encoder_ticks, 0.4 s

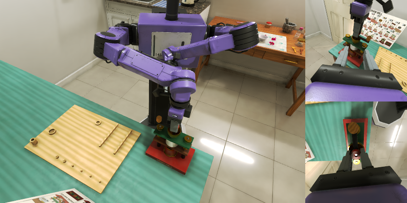R joints 105 10 77 71 -40 -103 20, 551 0 1016, 0 0 -100, -94 34 0, 28. L joints 115 6 69 138 -84 -140 7, 383 -1 1049, 94 1 -34, 1 -100 0, 46. Torso joints 758. Base. Camera 978 -98 1553, -72 1 -69, 0 100 2
3247,2166,2920,2859,1590,881,2280,28,3354,2111,2835,3621,1097,455,2132,46,758,0,0,2048

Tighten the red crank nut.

3246,2166,2920,2858,1589,881,2279,46,3355,2110,2836,3621,1097,455,2133,46,758,0,0,2048
